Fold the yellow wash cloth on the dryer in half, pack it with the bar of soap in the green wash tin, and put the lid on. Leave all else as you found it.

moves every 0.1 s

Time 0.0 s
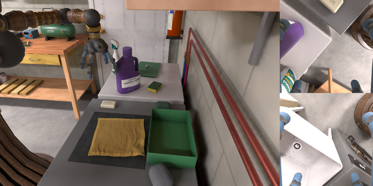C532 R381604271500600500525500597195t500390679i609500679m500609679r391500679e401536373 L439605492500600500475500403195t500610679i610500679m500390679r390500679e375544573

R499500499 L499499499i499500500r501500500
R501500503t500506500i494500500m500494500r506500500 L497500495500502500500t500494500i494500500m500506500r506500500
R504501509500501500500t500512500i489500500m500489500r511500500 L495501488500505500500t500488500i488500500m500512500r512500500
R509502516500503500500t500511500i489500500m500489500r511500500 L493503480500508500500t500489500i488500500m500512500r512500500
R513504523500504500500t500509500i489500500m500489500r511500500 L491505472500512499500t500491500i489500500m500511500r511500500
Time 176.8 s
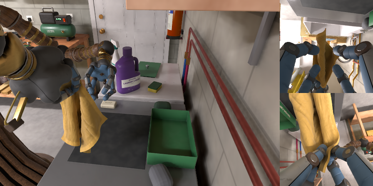C532 R449559355505568573448439560000t500489684i508505676m494506678r487490682e392472385 L456597409498540409567568529050t500534678i535500679m500465679r466500678e372594529

R492500499497494492500 L492501501501501496500
R493500499498495493500 L492500502501501497500
R494500499499496494500 L493500501500502498500
R495500499499497495500 L495501500
L497500500500500499500
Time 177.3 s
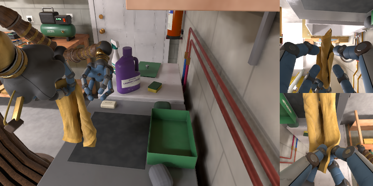C532 R446560355508570571436448557000t500489684i507506676m494506678r487490682e390471388 L453598409498541409571565528050t500534678i535500679m500465679r466500678e369595529

hold
hold
hold
hold
hold
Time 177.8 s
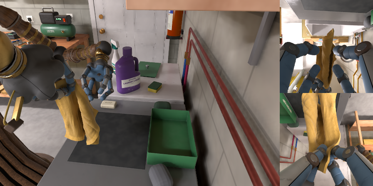C532 R446560355508570571436449557000t500489684i507506676m494506678r487490682e390471388 L453598410499541409571564528050t500534678i535500679m500465679r466500678e369596529

L499500499
hold
hold
hold
hold
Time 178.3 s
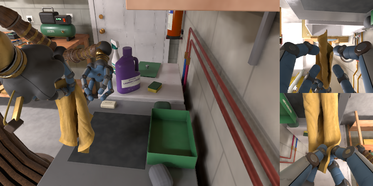C532 R446560355508570571436449557000t500489684i507506676m494506678r487490682e390471388 L453598410499541409571564528050t500534678i535500679m500465679r466500678e369596529

hold
hold
hold
hold
hold
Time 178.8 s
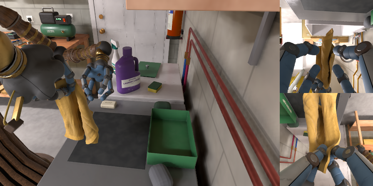C532 R446560355508570571436449557000t500489684i507506676m494506678r487490682e390471388 L453598410499541409571564528050t500534678i535500679m500465679r466500678e369596529

hold
R499499500500503500500 L498498498
R499499501500507500500 L497497496t500494497i490500496m500510496r509500496
R499499502500509499500 L496497495499500500500t500499500i498500500m500501500r501500500
R500499501500510499500 L495497495498499500500t500496499i493500498m500506498r506500498
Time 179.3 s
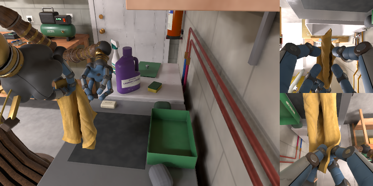C532 R447560356514570570441449563000t500489684i507506676m494506678r487490682e389469390 L452598408499540409571565527041t500531677i529500677m500470677r470500676e369596529

R500499501500510500500 L495497494t500488495i483500492m500517492r517500493
R500500502500510500500 L496497494499499500500t500501501i500500501m500499501r499500501
R500500502500511499500 L496497493t500495498i491500497m500509497r508500497
R500499502500511499500 L496497494498500500500t500507504i511500506m500489506r489500506
R500499502499511500500 L495496494498500500500
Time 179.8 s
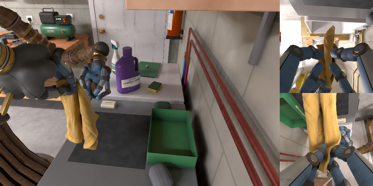C532 R448560357528569566455449573000t500489684i508505676m494506678r487490682e386466395 L451596405500538407571566526030t500526676i522500675m500477675r477500675e367598527

R500500502499511500500e497506516 L495496494498499500500r492500504
R500499502500510500500e499515520 L495497494
R500500503500510500500 L496497494499499500500i502500500m500499500r499500500
R501500503500511499500 L496497494
R500499502500511499500e495507517 L496497494499499500500
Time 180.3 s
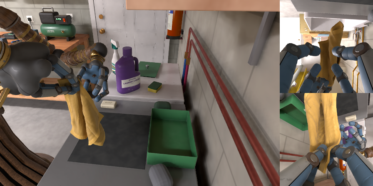C532 R450560359541570559470449581000t500489684i508505676m494506678r487490682e383467404 L449595402501536407570566526043t500531679i531500679m500468679r469500679e366599525

R499499501500510500500e497516520 L495497493498499499500
R500500503500509500500 L496498493
R501500503500509499500e494507516 L496498493499500500500
R500499502500510499500e494510518 L496498492499500500500
R499500503500509500500e494511518 L496498492499499500500
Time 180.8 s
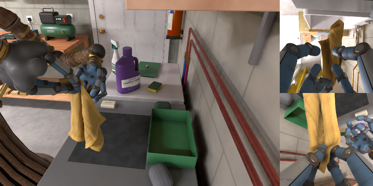C532 R451560360552569550486449585000t500489684i508505676m494506678r487490682e379472415 L448594399502533406570567525043t500531679i532500679m500468679r469500679e365601523

R499499503500509500500e493509517 L495498492499499500500
R500499503500509500500 L495498492498499500500
R500499503500509500500 L496498492
R499500502500509500500e491506516 L497499493499500500500e503499499
R500499502500509499500e491511519 L496499493499500500500
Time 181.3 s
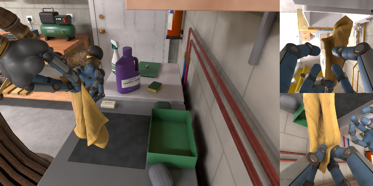C532 R451560362559570541501449586000t500489684i508505676m494506678r487490682e374474424 L446593395503531405570567524043t500531679i532500679m500468679r469500679e364602521

R500499503500509499500e491513519 L496498493499499500500
R500500503500509500500e490512519 L496498492499499500500
R500499503500509500500 L496498492
R500499502500509500500 L496498492499500500500
R500499502500510500500 L496498492498499499500
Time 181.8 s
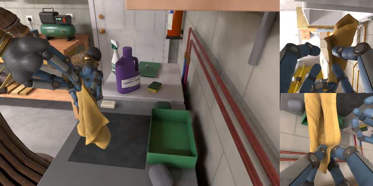C532 R453560363565570530515449585000t500489684i508505676m494506678r487490682e368478433 L445593391503529404570568523043t500531679i532500679m500468679r468500679e364603519

R499500503500509500500 L496498492
R499499503499508499500 L496498493499499500500
R499499502499507499500 L497498494
R499499501500504500500 L497499496
hold
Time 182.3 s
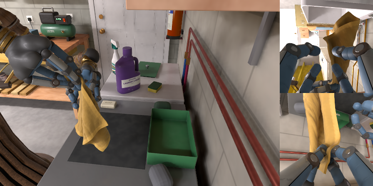C532 R453560364569569521526449582000t500490684i508506676m494507678r487490682e362477438 L444592388505527404570568523043t500531679i532500679m500468679r468500679e363605517

hold
hold
hold
hold
hold
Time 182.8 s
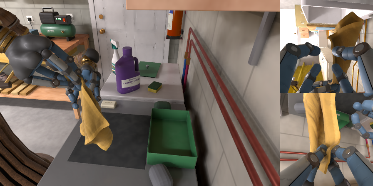C532 R453560364569570521526449582000t500490684i508506676m494507678r487490682e362477438 L444592388505527404570568523043t500531679i532500679m500468679r468500679e363605517

hold
hold
hold
hold
hold
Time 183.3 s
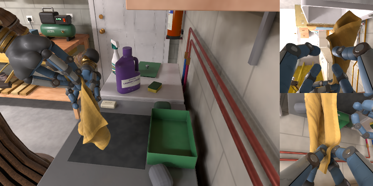C532 R453560364569570521526449582000t500490684i508506676m494507678r487490682e362477438 L444592388505527404570568523043t500531679i532500679m500468679r468500679e363605517

hold
hold
hold
hold
hold
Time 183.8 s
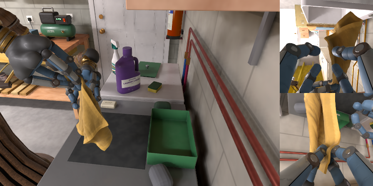C532 R453560364569570521526449582000t500490684i508506676m494507678r487490682e362477438 L444592388505527404570568523043t500531679i532500679m500468679r468500679e363605517

hold
hold
hold
hold
hold
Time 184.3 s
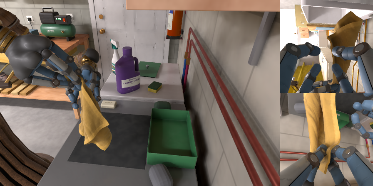C532 R453560364569570521526449582000t500490684i508506676m494507678r487490682e362477438 L444592388505527404570568523043t500531679i532500679m500468679r468500679e363605517

hold
hold
hold
hold
hold
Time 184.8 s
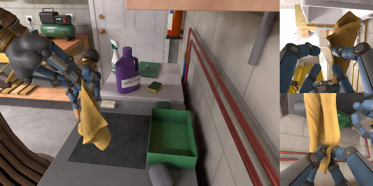C532 R453560364569570521526449582000t500490684i508506676m494507678r487490682e362477438 L444592388505527404570568523043t500531679i532500679m500468679r468500679e363605517

hold
hold
hold
hold
hold
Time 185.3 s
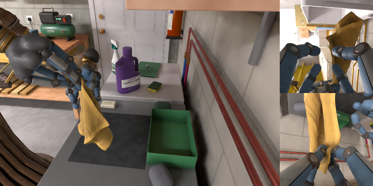C532 R453560364569570521526449582000t500490684i508506676m494507678r487490682e362477438 L444592388505527404570568523043t500531679i532500679m500468679r468500679e363605517

hold
hold
hold
hold
hold
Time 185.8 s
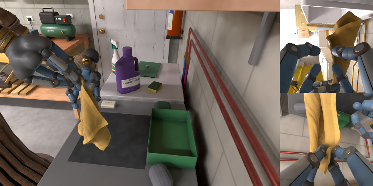C532 R453560364569570521526449582000t500490684i508506676m494507678r487490682e362477438 L444592388505527404570568523043t500531679i532500679m500468679r468500679e363605517

L501501493
L503503486
L504504483499500500500
L505505482
L503504482
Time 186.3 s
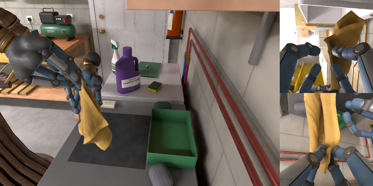C532 R453560364569570521526449582000t500490684i508506676m494507678r487490682e362477438 L446594381504526404569569522043t500531679i532500679m500468679r468500679e367605514

L501503484
L500502486
L500502486e509497495
L500501485e510496496
L499501485
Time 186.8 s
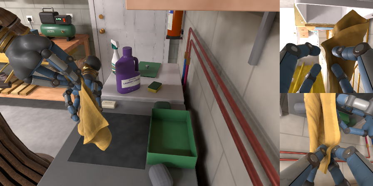C532 R453560364569570521526449582000t500490684i508506676m494507678r487490682e362477438 L448596373504526404569569522043t500531679i532500679m500468679r468500679e371603510

L499502486
L499502486
L498501486
L499501488
L499500493
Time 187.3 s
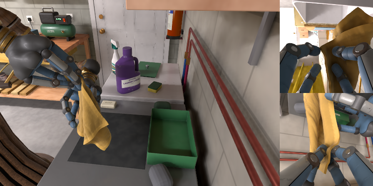C532 R453560364569570521526449582000t500490684i508506676m494507678r487490682e362477438 L448597366504526404569569522043t500531679i532500679m500468679r468500679e374603507

hold
hold
L498499499
hold
hold
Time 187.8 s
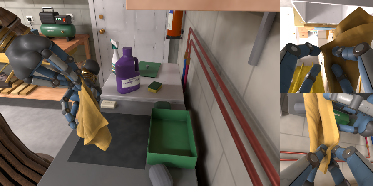C532 R453560364569570521526449582000t500490684i508506676m494507678r487490682e362477438 L448597365505526404569569522043t500531679i532500679m500468679r468500679e374603506

hold
hold
hold
hold
L497499500500498499500
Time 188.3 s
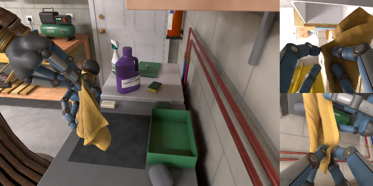C532 R453560364569570521526449582000t500490684i508506676m494507678r487490682e362477438 L448597365505526404569569522043t500531679i532500679m500468679r468500679e374603506

L496499499500497499500
L495499499500496500500
L495499499501495500500
L494499499501495500500
L495498500500496500500
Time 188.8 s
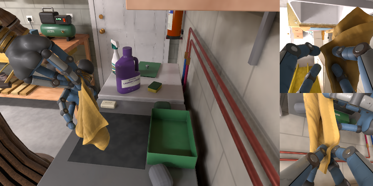C532 R453560364569570521526449582000t500490684i508506676m494507678r487490682e362477438 L446597365513527405568568528043t500531679i532500679m500468679r468500679e369606506

L495498499500496500500
L496499499500495500500e492504499
L497499498500495500500e493504498
L498499498500496500500
L498499497500496499500
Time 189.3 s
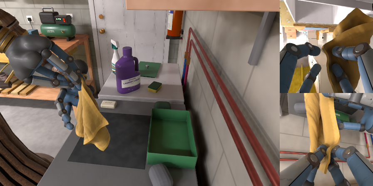C532 R453560364569570521526449582000t500490684i508506676m494507678r487490682e362477438 L446597365520527406565568533043t500531679i532500679m500468679r468500679e364609504

L498499498500496499500
L498500498500495500500
L498500498500495500500
L498499497500496500500
L498499497501496500500
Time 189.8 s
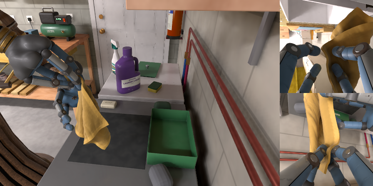C532 R453560364569570521526449582000t500490684i508506676m494507678r487490682e362477438 L446597364528526408562568539043t500531679i532500679m500468679r468500679e358613500

L498499497501495500500
L499499498500495500500
L498499498500496500500
L498499498500496500500
L498500497500495500500
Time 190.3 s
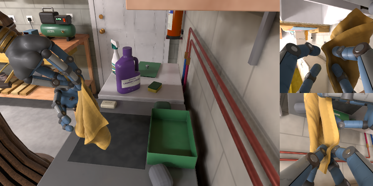C532 R453560364569570521526449582000t500490684i508506676m494507678r487490682e362477438 L446597363536527411559568544043t500531679i532500679m500468679r468500679e352616495

L499500497500495500500
L498499497500496500500
L498499498500496500500
L498499498500495499500
L498500498500496499500
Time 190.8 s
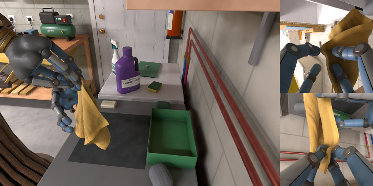C532 R453560364569570521526449582000t500490684i508506676m494507678r487490682e362477438 L446597362543527414555568549043t500531679i532500679m500468679r468500679e345618488

L498500498500498500500
hold
hold
hold
hold
hold
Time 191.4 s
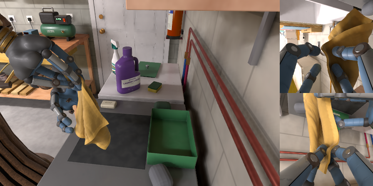C532 R453560364569570521526449582000t500490684i508506676m494507678r487490682e362477438 L446597362545527415554568550043t500531679i532500679m500468679r468500679e344619487

hold
hold
hold
Lt500499500i499500500m500501500r501500500
Lt500495500i495500500m500505500r505500500
hold
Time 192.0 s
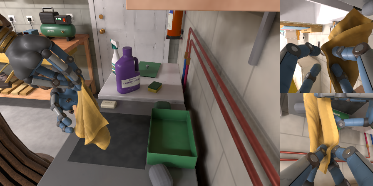C532 R453560364569570521526449582000t500490684i508506676m494507678r487490682e362477438 L446597362545527415554568550041t500530679i531500679m500470679r470500679e344619487

Lt500495500i495500500m500505500r505500500
Lt500495500i495500500m500505500r505500500
Lt500495500i495500500m500505500r505500500
Lt500495500i495500500m500505500r505500500
Lt500495500i494500500m500505500r506500500
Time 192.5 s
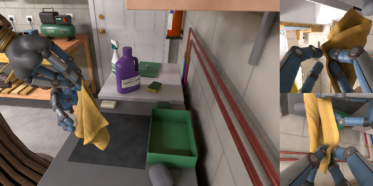C532 R453560364569570521526449582000t500490684i508506676m494507678r487490682e362477438 L446597362545527415554568550025t500522679i523500679m500477679r477500679e344619487

Lt500495500i494500500m500505500r506500500
Lt500495500i494500500m500506500r506500500
Lt500495500i494500500m500506500r506500500
Lt500495500i494500500m500506500r506500500
Lt500494499i493500499m500506499r507500499
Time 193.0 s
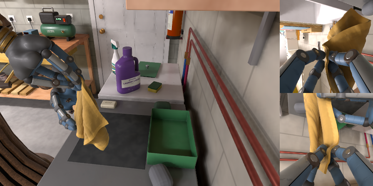C532 R453560364569570521526449582000t500490684i508506676m494507678r487490682e362477438 L446597362545527415554568550011t500515680i516500680m500484680r485500680e344619487

Lt500494499i492500499m500507499r507500499
Lt500493499i491501498m499508498r508499498
Lt500493499i496501498m498508499r509499500
Lt500492498m498505498r510499499
Lt500493496i489502495m498510495r509499495
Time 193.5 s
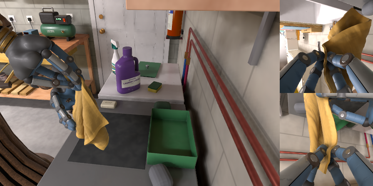C532 R453560364569570521526449582000t500490684i508506676m494507678r487490682e362477438 L446597362545527415554568550006t500510681i515497682m502485682r488502683e344619487

Lt500484490i472503485m498526484r525498483
Lt500474482i459504473m498539472r538498470
Lt500470479i454503465m498544466r544498464
hold
L500499499
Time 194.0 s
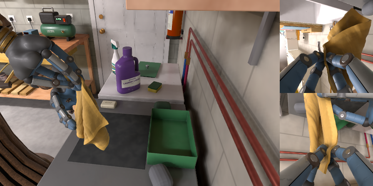C532 R453560364569570521526449582000t500490684i508506676m494507678r487490682e362477438 L446597362545527415554568550002t500509680i512497681m502488681r489503682e344619487

L500499498
L500500498
L500500498
L501499499
L501499499
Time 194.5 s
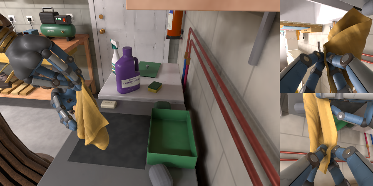C532 R453560364569570521526449582000t500490684i508506676m494507678r487490682e362477438 L447597361545527415554568550002t500509680i513497681m502488681r489503682e346618488

hold
L500499498
L501499498
hold
hold
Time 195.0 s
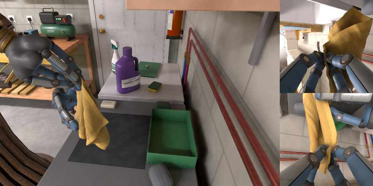C532 R453560364569570521526449582000t500490684i508506676m494507678r487490682e362477438 L448597361545527415554568550002t500509680i513497681m502488681r489503682e348618488

hold
hold
hold
hold
hold
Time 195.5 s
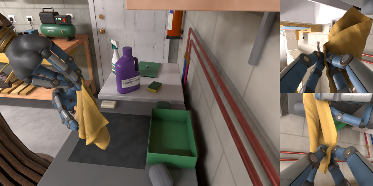C532 R453560364569570521526449582000t500490684i508506676m494507678r487490682e362477438 L448597361545527415554568550002t500509680i513497681m502488681r489503682e348618488

hold
hold
hold
R497500500501502501500 L498499504502500501500
R496500501501504503500 L497498509504501501500
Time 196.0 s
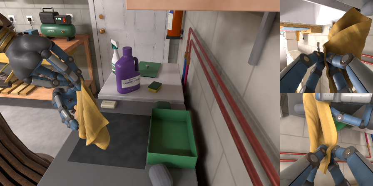C532 R453560364568570520529449581000t500490684i508506676m494507678r487490682e361477439 L448597362544529415554568551002t500509680i513497681m502488681r489503682e348618488

R496500502502506505500e496508507 L497496514505503501500
R495501502503507506500e496517511 L497495518506504502500
R495501502503507506500e497510506 L497495520507504502500
R495501502503507506500 L497495519507504502500
R494501501503507506500 L496495518507504502500
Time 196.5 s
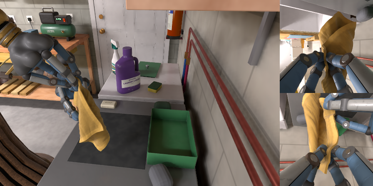C532 R451561366562577515544449574000t500490684i508506676m494507678r487490682e358479442 L447595373538540416555563555002t500509680i513496681m502488681r489503682e355615497

R494501501503507506500e498505503 L496495518507504501500
R494500502503507506500e499514505 L497495518507504501500
R495501503503507506500e500512503 L497495519508504501500
R495502503504507506500 L497496519508504501500
R494502502504507506500 L497495518507504501500
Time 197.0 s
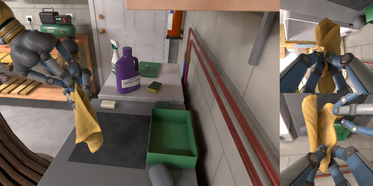C532 R448563367555583513560451564000t500490684i508506676m494507678r487490682e356482445 L445593384531552420557557559002t500509680i512496681m502488681r489503682e363609507

R494502502504507506500 L497494517507505501500
R495504503504508507500 L497494517508505501500
R495506504503509508500e500509503 L498494517509505502500
R495506504503509508500e501521506 L499493516509504503500
R495506505503509508500e502516503 L500493516508504502500
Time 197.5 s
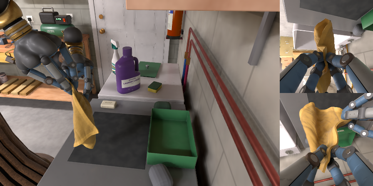C532 R446566370544589510575457550000t500490684i508506676m494507678r487490682e355484446 L444590393523564427560549562002t500509680i512496681m502488681r489502682e374599516

R495507505504509507500 L499493516508505502500
R495507504504508507500 L499493516509505502500
R495506504504508507500 L498493516509505502500
R495506504505508508500 L498493516509505501500
R495507505505508508500 L499493516510505501500e521474512
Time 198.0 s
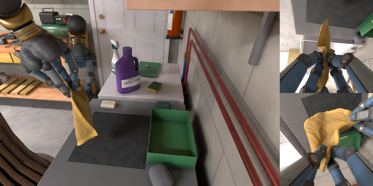C532 R443570373532594511588466534000t500490684i508506676m494507678r487490682e356484445 L444587403515576437565541564002t500509680i512496681m502488681r489502682e385588523

R495507505505509507500 L499494516510506501500e521473511
R495508505505509507500 L499494516509506501500
R495508505504508507500 L498495514509505501500
R495508505504508508500 L499496512509505501500
R496509505504509508500 L499497511509504502500
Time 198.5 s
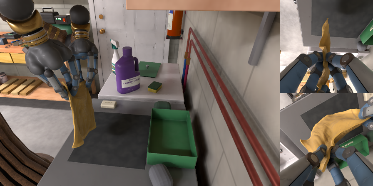C532 R441575376521597514596477516000t500490684i508506676m494507678r487490682e359484443 L443586412507586450570531564002t500509680i512496681m501488681r489502682e394576528

R497509505503509507500 L499497511508504502500
R496509506503508507500 L498497511508504502500
R495509506504508507500 L498498511508504501500
R496509505504508507500 L498498510509505501500
R496509505504508507500 L499498510509505501500e513479501
